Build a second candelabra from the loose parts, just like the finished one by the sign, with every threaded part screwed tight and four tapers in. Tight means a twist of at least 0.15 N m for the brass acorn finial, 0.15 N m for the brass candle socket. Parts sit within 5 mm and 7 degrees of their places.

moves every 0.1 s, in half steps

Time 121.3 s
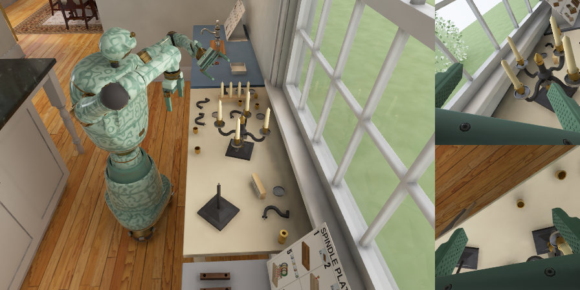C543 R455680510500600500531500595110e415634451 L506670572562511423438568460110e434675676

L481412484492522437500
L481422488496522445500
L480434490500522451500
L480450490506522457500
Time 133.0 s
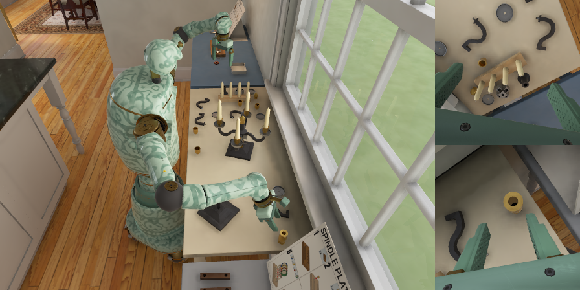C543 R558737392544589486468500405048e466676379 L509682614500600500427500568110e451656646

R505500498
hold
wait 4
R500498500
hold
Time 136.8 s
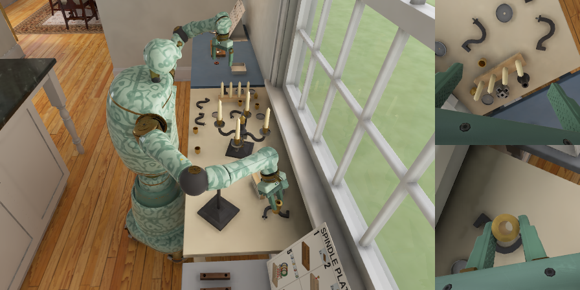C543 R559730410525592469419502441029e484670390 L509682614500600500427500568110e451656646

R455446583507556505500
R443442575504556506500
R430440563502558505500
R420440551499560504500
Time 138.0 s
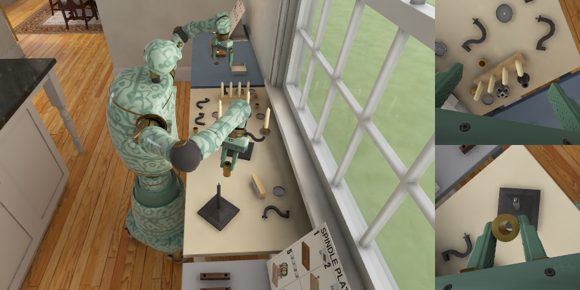C543 R509698428481589458409500542029e479647393 L509682614500600500427500568110e451656646

R471486497499506502500e483490493
R487494499
hold
hold
hold
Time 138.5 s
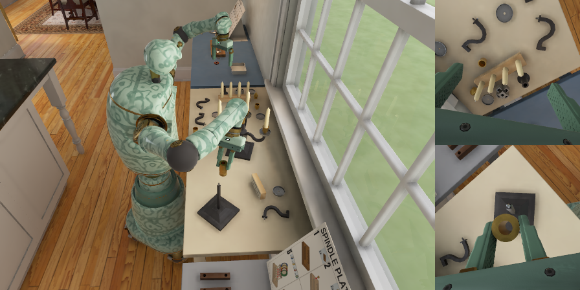C543 R507697428479588458410500544029e477646392 L509682614500600500427500568110e451656646

R496498494
R492500488
R485504477
R482510469
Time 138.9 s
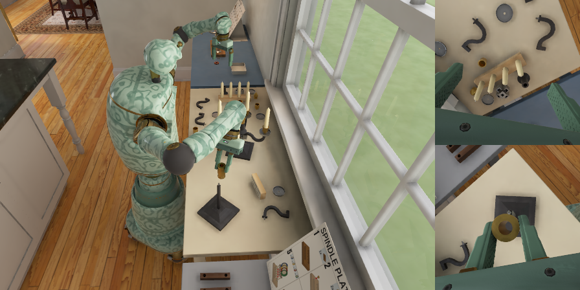C543 R505698424480589458410500544029e474647390 L509682614500600500427500568110e451656646

R483512472
R486514480
R494516489
R497522497
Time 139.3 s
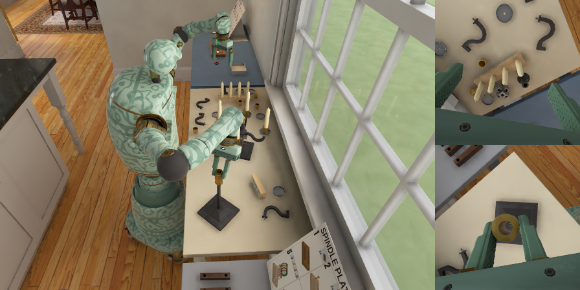C543 R503702421480589458410500544029e470650387 L509682614500600500427500568110e451656646

R498532499
R498540499
R500550500
R499556502
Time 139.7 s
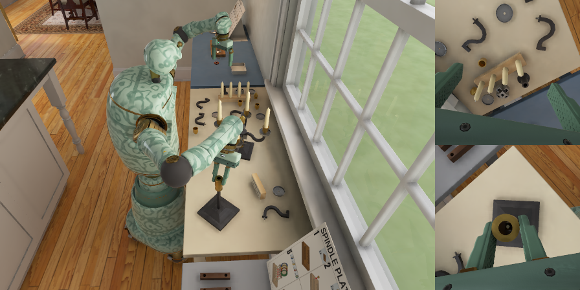C543 R503712420479588458410500544029e472655386 L509682614500600500427500568110e451656646

R497558501502500501500
R497558501
R499558502
R499558502
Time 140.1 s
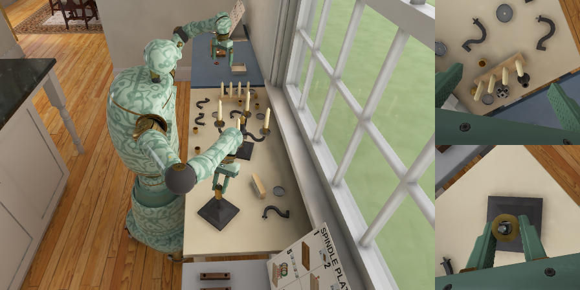C543 R503725420479588458410499544029e474662385 L509682613500600500427500568110e451656646

R499558502
R497558501
R497554501
R497550503
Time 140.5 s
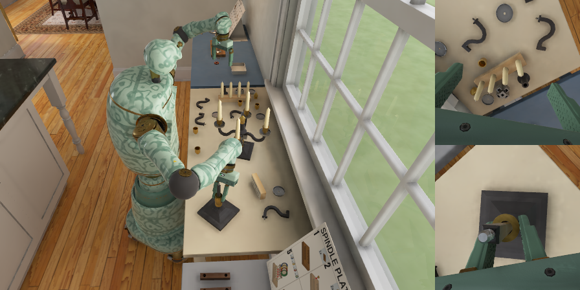C543 R503737420479588458410500544029e477669385 L509682613500600500427500568110e451656646

R497538503
R497528503
R497516503
R497508501
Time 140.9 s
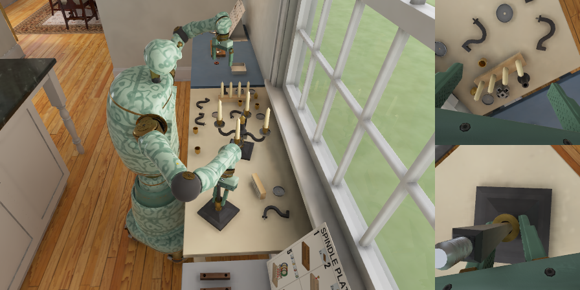C543 R503743420480588458410500543029e478672385 L509682613500600500427500568110e451656646

hold
hold
hold
R500498500500500500500
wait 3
R500500500500500500517
hold
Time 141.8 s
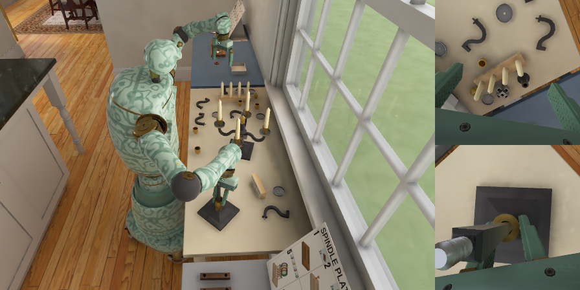C543 R503743420479588458410500544031e478672385 L509682614500600500427500568110e451656646

hold
hold
hold
R499492504 L497504507
R501484509 L493512519500498500500
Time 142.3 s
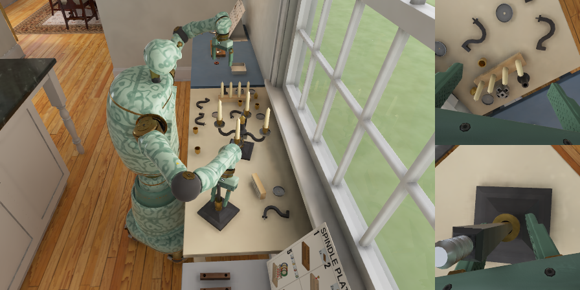C543 R503743420479588458410500544046e478672385 L509682614500600500427500568110e450657646

R504470517 L487526540500492500500
R508456523 L482540557500484500460
R511444526 L481550572500474500460
R513438528502500501500 L482556579500466500460
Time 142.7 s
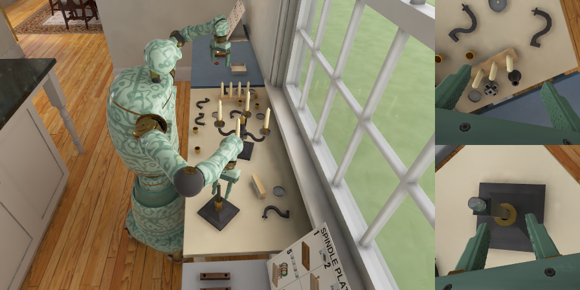C543 R505734425480588458410500543046e481668388 L506690625500600500419500559075e444665649

R516432525504498501500 L488562581502460501468
R518426520506494500500 L494566581502458501500
R523418513513484501500 L505568577502458501500
R523410507522474500500 L517570571502456501500
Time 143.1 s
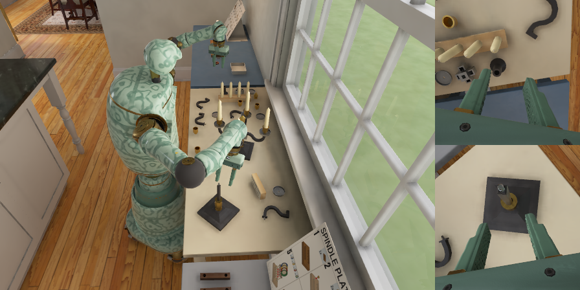C543 R509718429482591462408497538046e481660389 L505704642500600499405500533043e437674651

R525406503530466501500 L534572561503456499500
R526404499535460499500 L546572552503456499500
R528402500536458497500 L561568541503456499500
R528402500533456493500 L571566532501456498500
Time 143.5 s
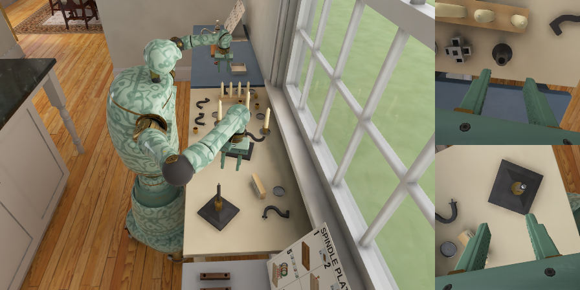C543 R514698430491598482401493510046e473654386 L514719654499600500400499501043e443673650

R526408499529460492500 L579564522501458498500
R524416499524466492500 L584560515503460497500
R518436498517478496500 L583554508503468497500
R511458498508488497500 L575546505501476496500
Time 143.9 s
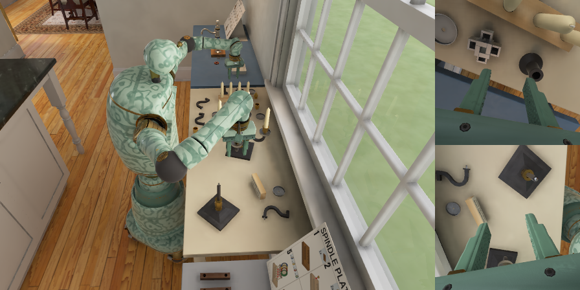C543 R519681430498600499401498484046e469650386 L531732657499600500404499473043e460670646

R504480500503494497500 L559534503501484498500
L540522501501492498500
L522510498
hold
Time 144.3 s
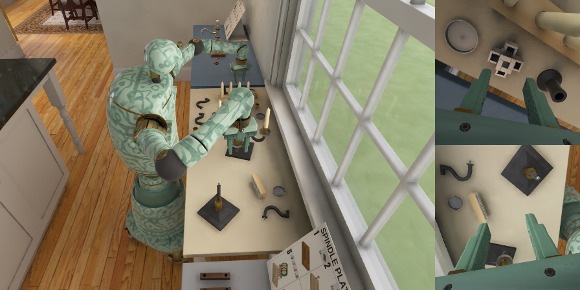C543 R520678430500600500402500481046e469649386 L540738658499600500406499466043e470672641

L503500499
hold
hold
R500498500
L498498499
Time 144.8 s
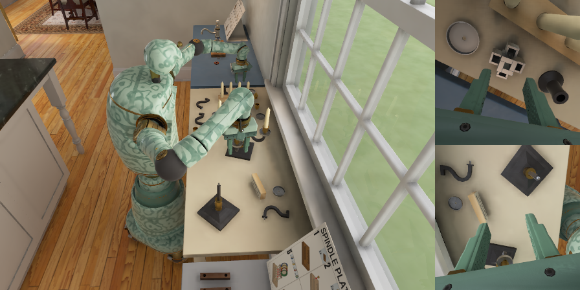C543 R520678430500600500402500481046e469649386 L541738658500600500406500466043e471672641

hold
L498498499
hold
hold
L500508500500504500500
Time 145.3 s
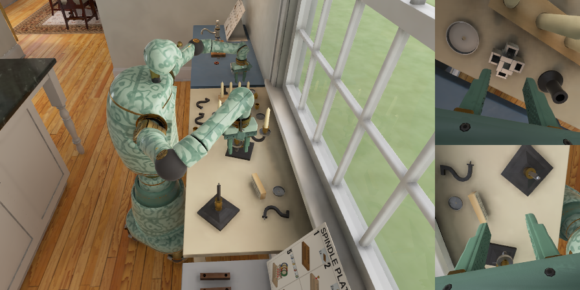C543 R520678430500600500402500481046e469649386 L540738658500600500406500467043e470672641

L500518500500510500500
L503534499500516500500
L503548499500518500500
L503552499500514500500
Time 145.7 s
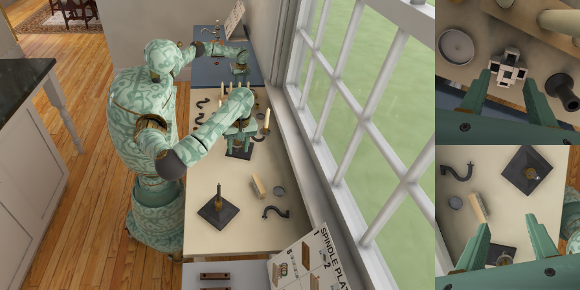C543 R520678430500600500402500481046e469649386 L541746657499600500403499477043e472675640

L500546500500508500500
L499530502
L498516499
L498506499
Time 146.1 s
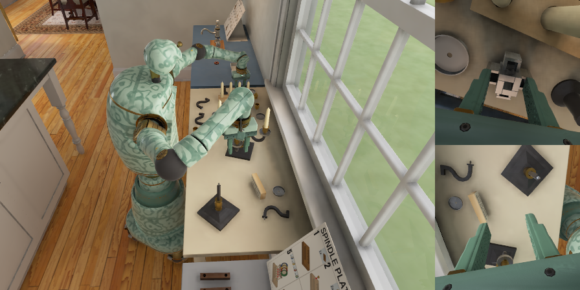C543 R520678430500600500402500481046e469649386 L541753657499600500402499479043e473678640

R498500499
hold
hold
L500498500500500500460
L500500500500500500460
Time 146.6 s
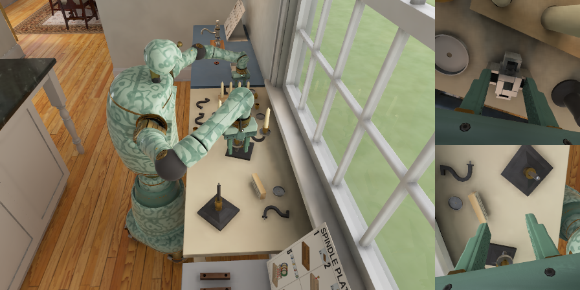C543 R520678430500600500402500481046e469649386 L541753657499600500402499479029e473678640

L500500500500500500471
hold
L500498500
L500490500
L498476499
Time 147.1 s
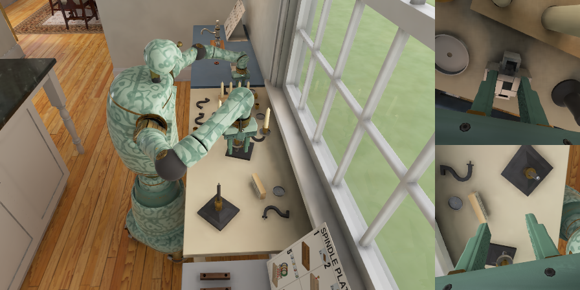C543 R520678430500600500402500481046e469649386 L541752658499600500402499479027e473678640

L499450497
L499426497
L500406500
L500394500
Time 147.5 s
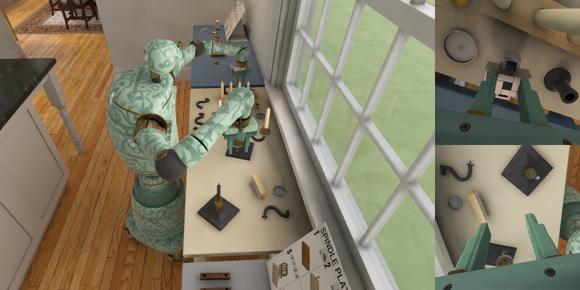C543 R520678430500600500402500481046e469649386 L541738657499600500402499479027e471672641

L501388498
L501386498e501448492
Re500500500 L501390498e505448487
L501400498e508454484
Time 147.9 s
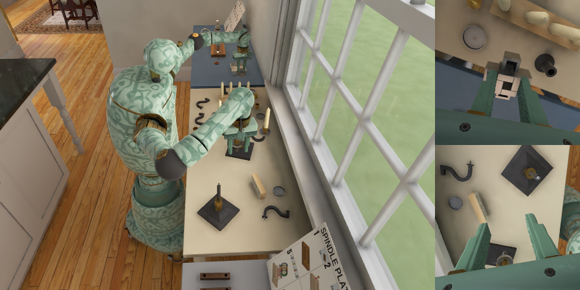C543 R520678430500600500402500481046e469649386 L541715657500600500402500479027e471662639

L500426500e508468486
L500450500e506478490
L498476499500500500500e504488495
hold
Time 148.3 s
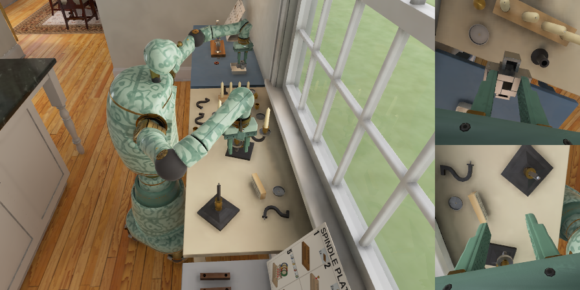C543 R520678430500600500402500481046e469649386 L541704657499600500402499479027e472657637

L498496499
hold
hold
B499495500
B498487501
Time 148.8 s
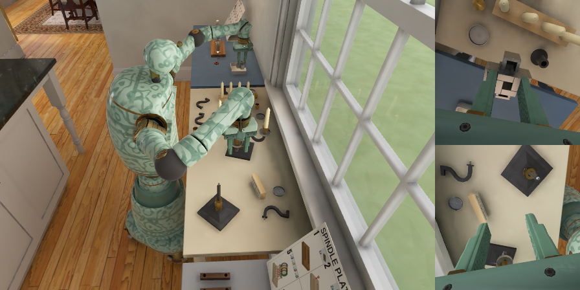C543 R520678429500600500402500481046e469649386 L541705657499600500402499479027e472657637

B497478501
B496469501
L500494496 B495461502
B494454502
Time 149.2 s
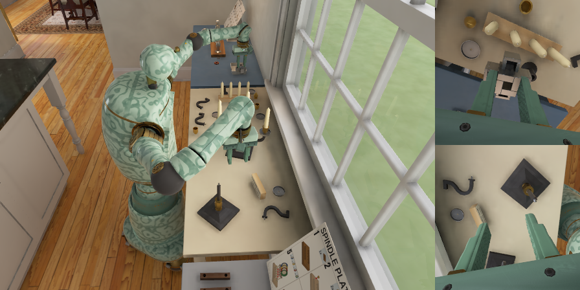C543 R519678415500600500402500481046e468649373 L539704643499600500402499479027e470657624

B493449502
B493445502
B493443502
B492443502
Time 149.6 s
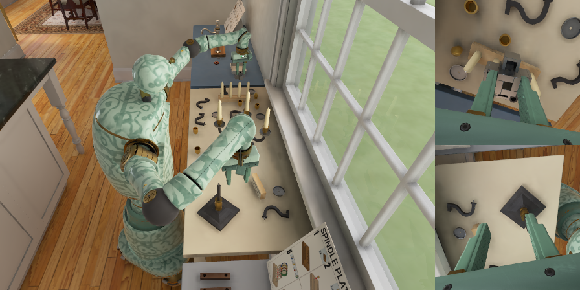C543 R517678392500600500402500480046e467649351 L536704619499600500402499478027e468657602

B492444503
B493447503
B494452502
B495459501
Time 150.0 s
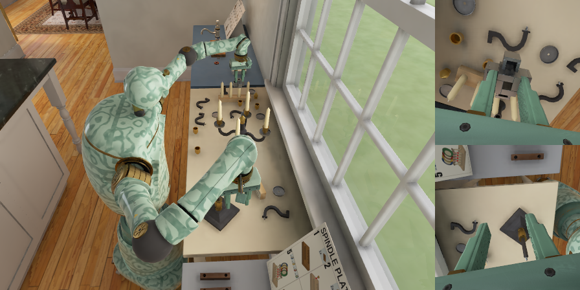C543 R516678370500600500402500480046e466649329 L534704598499600500403499478027e465657579

B496466501
B496474501
B497483501
hold
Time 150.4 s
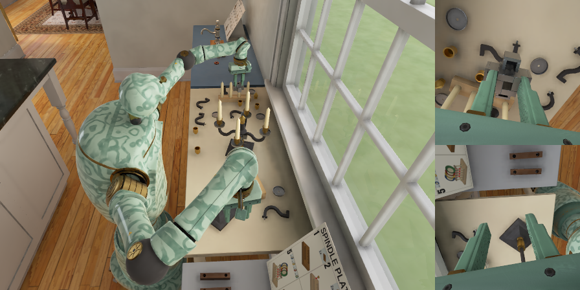C543 R515678361500600501402500479046e465649317 L532704589499600500403500477027e464657568

hold
hold
hold
hold
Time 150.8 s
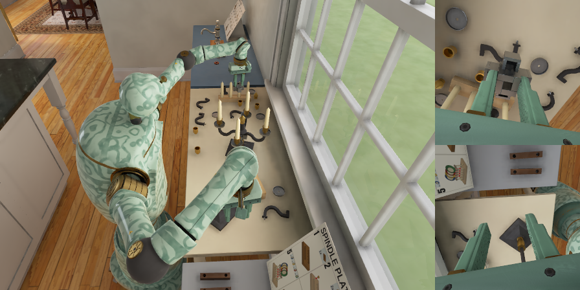C543 R515678361500600500402500479046e465649317 L532704589499600500403499477027e463657568

hold
hold
L498482499
L499464497
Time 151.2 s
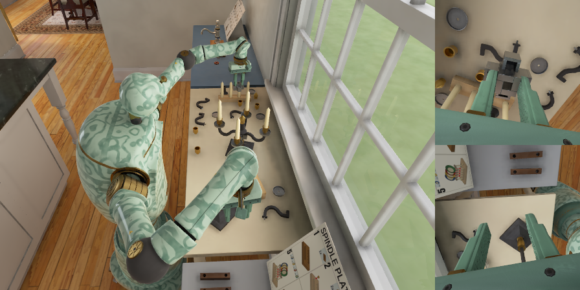C543 R515678362500600500402500479046e465649317 L532702589499600500403499477027e464657568

L497438490500504500500
L495420481500508500500
L492416460500518500500
L487422439500530500500
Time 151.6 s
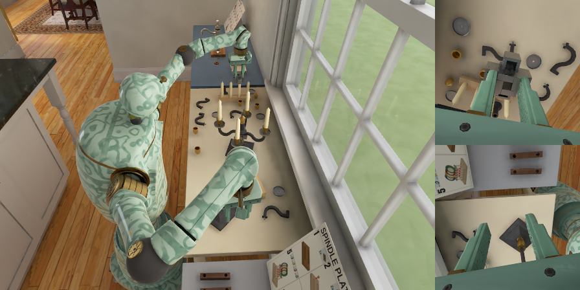C543 R515678362500600500402500479046e465649317 L531687584500600500401500487027e464650565

L481438416500542500500e473474504
L478452401498548499500
L477466394497550501500
L476474390497550501500
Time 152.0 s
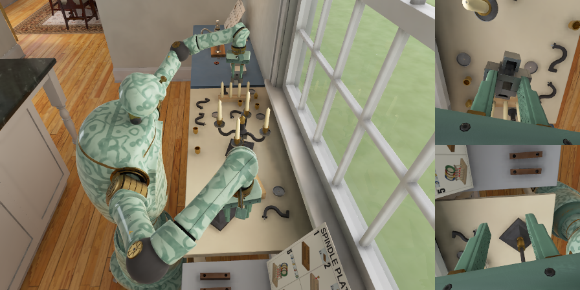C543 R515678362500600500402500479046e465649317 L527678563500600501402499521027e458645566

L475480387497550501500
L475484387498550499500
L474488385498550499500
L474490385499550502500
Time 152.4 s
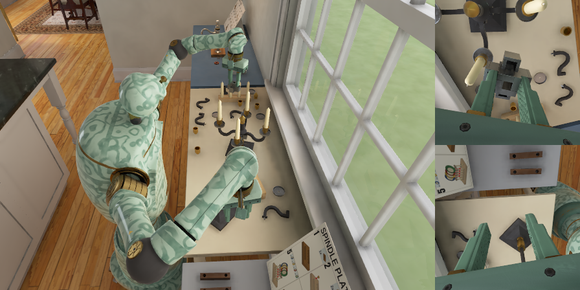C543 R515678362500600500402500479046e465649317 L521676540500600501416500554027e457643565

L475494387499550502500
L475496387498550499500
L475496387498550499500
L473496387497550501500
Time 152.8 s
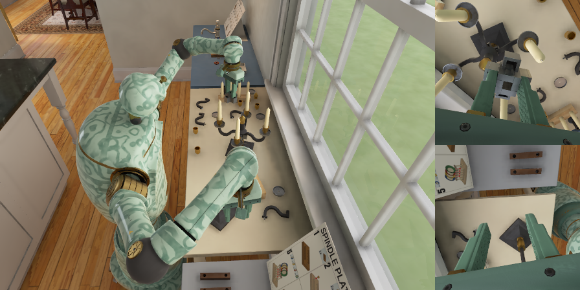C543 R515678362500600500402500479046e465649317 L516675516500600501441499581027e461640561

L473496387497552501500
L475498387498552499500
L475498387498550499500
L475496387498550499500
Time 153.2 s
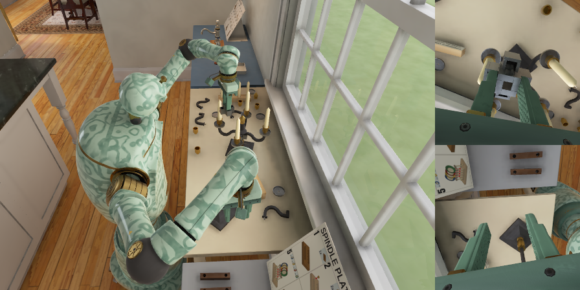C543 R515678362500600500402500479046e465649317 L511675493500600500475499597027e470637552

L473498387498550499500
L473498387498550499500e542480430
L475500387499550502500e540482425
L475502387499550502500e540486419
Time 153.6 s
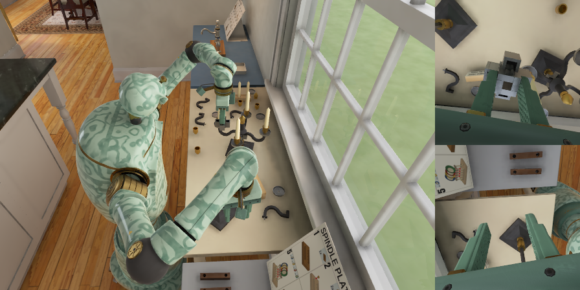C543 R515678361500600500402500479046e465649317 L506675469499600501511499599027e479633538

L475506387498550499500e536490418
L474510389498550499500
L472514389498550499500
L476520390498550499500
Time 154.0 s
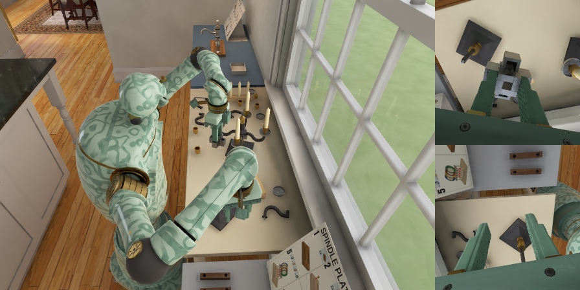C543 R515678361500600500402500479046e465649317 L501678446500600501546499589027e486631519

L477534399497544501500
L479548410497538501500
L483562433498526499500
L488568454498514499500
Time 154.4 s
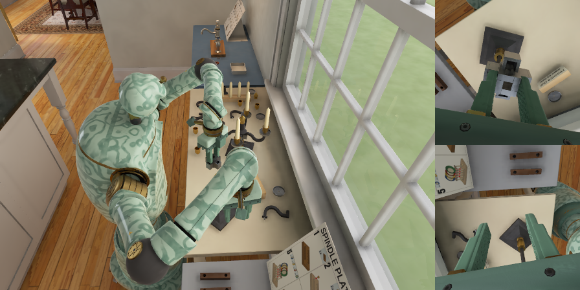C543 R515678361500600500402500479046e465649317 L497690429500600501565500576027e491635502

L492558477
L497540492498502499500
L498520499
hold
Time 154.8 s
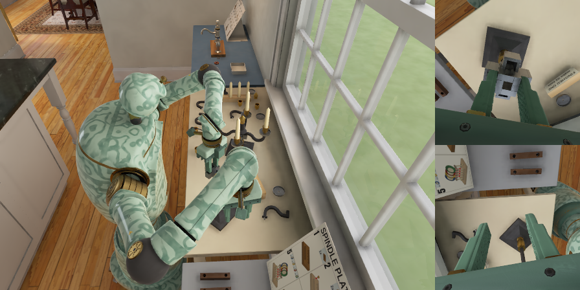C543 R515678361500600500402500479046e465649317 L497697427500600500566500575027e494641500

L498498499
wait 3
L503500497
L508504490
L517508483
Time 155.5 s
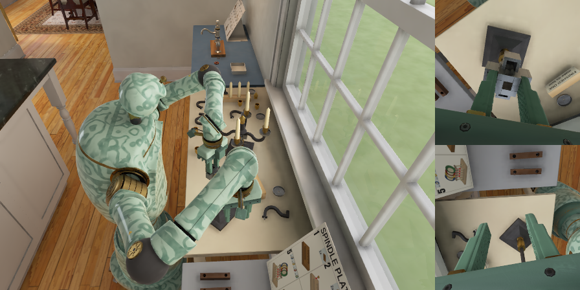C543 R515678361500600500402500479046e465649317 L497698426500600500566500575027e494641499

L523512479
L521516478
L517518483
L511518489
